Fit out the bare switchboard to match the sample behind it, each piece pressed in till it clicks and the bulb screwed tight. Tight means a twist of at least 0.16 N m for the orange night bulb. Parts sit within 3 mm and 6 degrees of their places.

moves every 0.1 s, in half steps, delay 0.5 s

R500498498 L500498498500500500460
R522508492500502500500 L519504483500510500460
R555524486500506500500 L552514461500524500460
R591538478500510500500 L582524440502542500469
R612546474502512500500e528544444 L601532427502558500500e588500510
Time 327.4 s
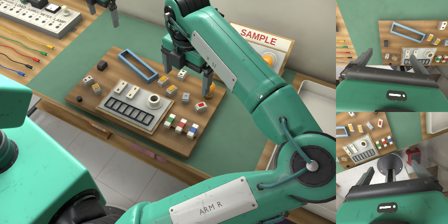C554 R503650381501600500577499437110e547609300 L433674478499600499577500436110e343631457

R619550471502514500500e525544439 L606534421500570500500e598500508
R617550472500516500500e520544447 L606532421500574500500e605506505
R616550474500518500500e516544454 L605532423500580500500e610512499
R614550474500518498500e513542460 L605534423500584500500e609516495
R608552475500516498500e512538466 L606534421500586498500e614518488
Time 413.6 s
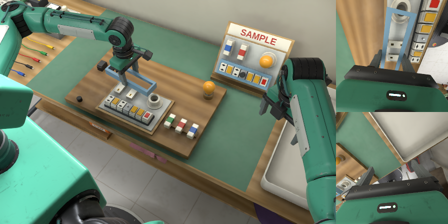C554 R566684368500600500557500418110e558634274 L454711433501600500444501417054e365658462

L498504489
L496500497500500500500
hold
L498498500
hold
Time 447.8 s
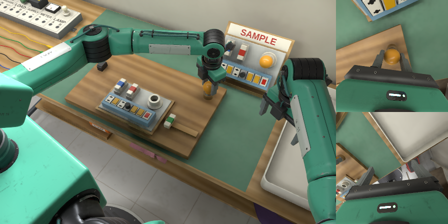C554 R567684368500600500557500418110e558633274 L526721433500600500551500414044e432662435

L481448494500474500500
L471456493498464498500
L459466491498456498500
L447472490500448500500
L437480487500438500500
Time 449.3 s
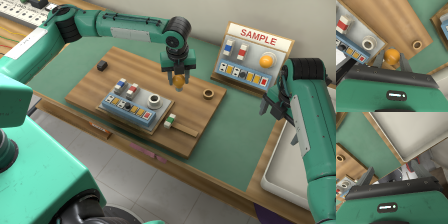C554 R567684368500600500557500418110e558634274 L494703426501600501597499526044e405656454

L483508495
L494500497
hold
hold
hold
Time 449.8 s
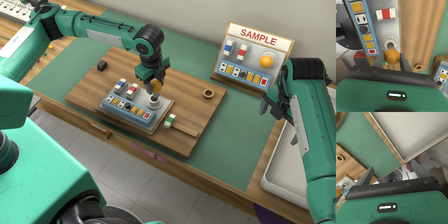C554 R566684368500600500557500418110e558634274 L476706422500600501570499572044e391659459

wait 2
L498504502500498502500
L495512503
L495520503
L498522502
L498522500
L498518500
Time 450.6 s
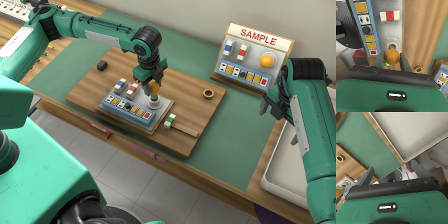C554 R567684368500600500557500418110e558634274 L476706422500600500569500572044e391659459

L496512499
hold
hold
L498502500498548500500
L498500500498598500500
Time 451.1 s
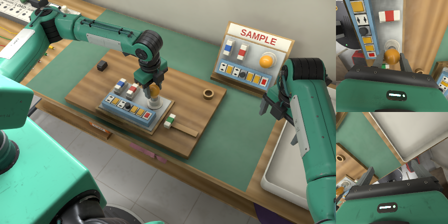C554 R567684368500600500557500418110e558634274 L476712422499600500569501573044e391662458

L498500500498620498500e500496500
L498500500500620500500
L498500500500620500500
L498500500500620500500e504496499
L498500500500620500500
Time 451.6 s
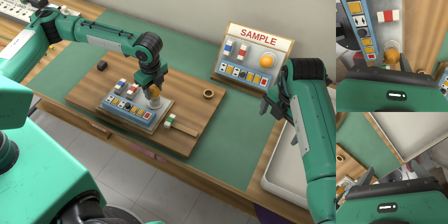C554 R567684368500600500557500418110e558634274 L476712422499600500583501556044e390662458

L498500500500622500500
L496500499500620500500e500500500
L496500499500620500500
L496500499500620500500e504494499
L496500499500618500500
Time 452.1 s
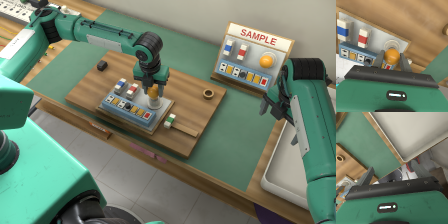C554 R567684368500600500557500418110e558634274 L476713422500600499588500452044e390661459

L496500499500618500500
L496500499500620500500
L496500499500622500500e498496502
L496500499500620500500
L496500499500620500500
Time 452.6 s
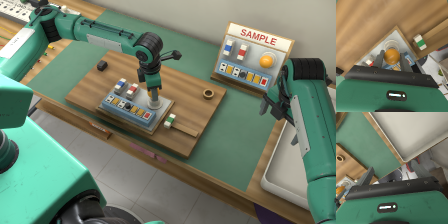C554 R567684368500600500557500418110e558634274 L476713422500600499499499400044e390660459

L496500499500622500500e500498500
L496500501500620500500
L496500501500620500500
L496500501500620500500e500500500
L496500501500620500500
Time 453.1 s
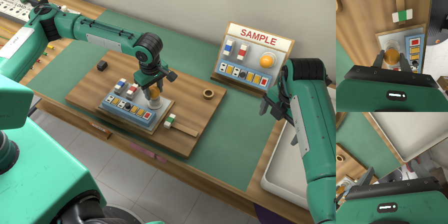C554 R567684368500600500557500418110e558634274 L476713422500600499411499454044e390659459

L496500501500622500500
L498500502500620500500e498496502
L498500502500620498500
L498500502500612498500
L498500502500572500500
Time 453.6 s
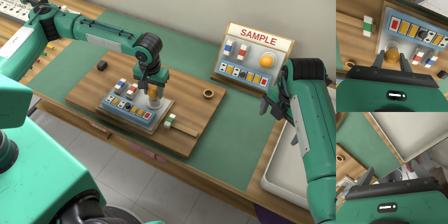C554 R567684368500600500557500418110e558634274 L476713422500600499418500558044e390659459

hold
L498498500500504500500
hold
L498498500500500500508
hold
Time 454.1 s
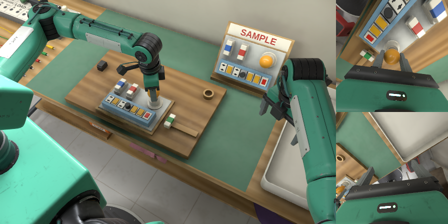C554 R567684368500600500557500418110e558634274 L476713422500600499507501600044e390658459

hold
hold
L496498499500492500500
L498498500500454500500e498498502
L498498500500412500500
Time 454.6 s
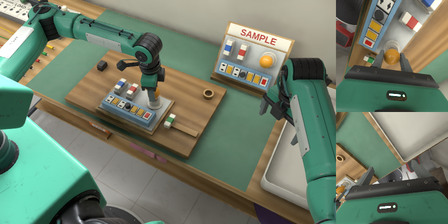C554 R567684368500600500557500418110e558634274 L476713422499600499513501599052e390658459

L498498500500390500500
L498496500500386500500
L498500500500384500500e500500500
L498500500500386500500
L498498500500386500500
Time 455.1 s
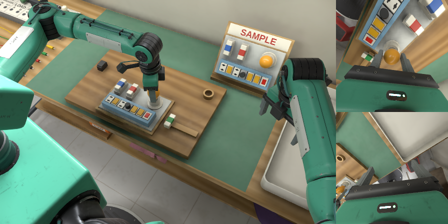C554 R567684368500600500557500418110e558635274 L476713422499600499481501598052e390658459

L496500499500386500500
L496498499500384500500e500500500
L498498500500386500500
L498498500500386500500
L498500500500386500500
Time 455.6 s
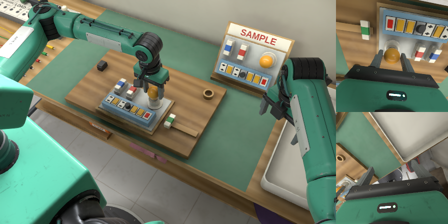C554 R567684368500600500557500418110e558634274 L476713422500600499406500533052e390659459

L498498500500384500500e504504499
L498498500500386500500
L496498497500386500500
L496498497500386500500e504500499
L498498500500386500500
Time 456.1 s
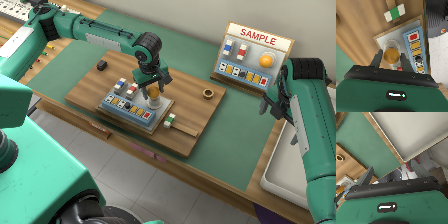C554 R567684368500600500557500418110e558634274 L476713422500600499424500435052e390660459

L498498500498392500500
L498498500498430500500
L496500499500472500500
hold
L498498500
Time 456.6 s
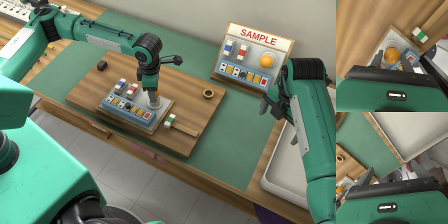C554 R567684368500600500557500418110e558634274 L476713422500600500516500401052e390660459

L498498500500502500489
hold
L496498499500500500500
hold
L496498499500508500500
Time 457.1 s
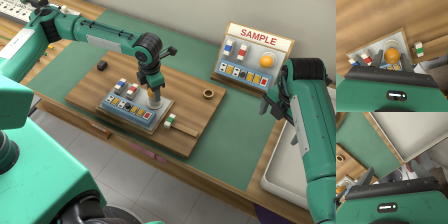C554 R567684368500600500557500418110e558634274 L476713422500600499546500411052e390661459

L496500499500544500500
L496500499500586500500e504494499
L498500500500606500500
L498500500500612500500
L496500499500612500500
L496500499500610500500e500498500
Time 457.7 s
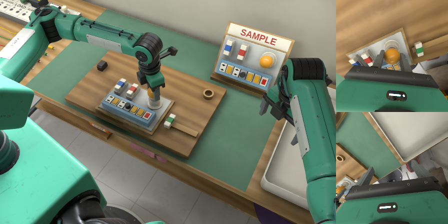C554 R567684368500600500557500418110e558634274 L476713422500600499541500409044e390661459

L496500499500610500500
L496500499500610500500
L496500499500612500500e504496499
L498500500500612500500
L498500500500612500500
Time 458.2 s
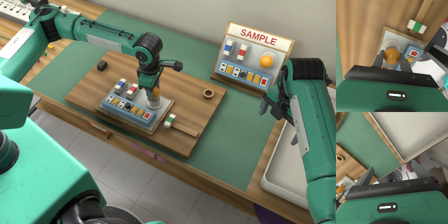C554 R567684368500600500557500418110e558634274 L476713422500600499448499415044e390660459

L496500499500612500500
L496500499500610500500e498496502
L496500499500612500500
L496500499500612500500
L496500499500612500500e500498500
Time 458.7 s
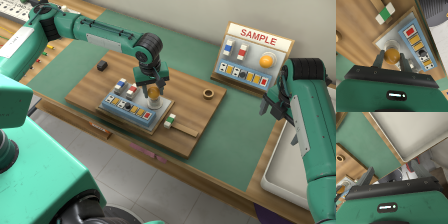C554 R567684368500600500557500418110e558634274 L476713422500600499400500498044e390659459

L496500499500610500500
L498500500500604500500
L498500500500568500500
hold
hold
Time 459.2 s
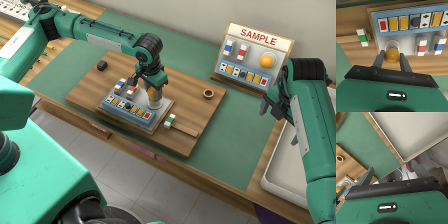C554 R567684368500600500557500418110e558634274 L476714422500600499445500584044e390658459

hold
L496500499500500500510
L496500499500500500508
hold
hold
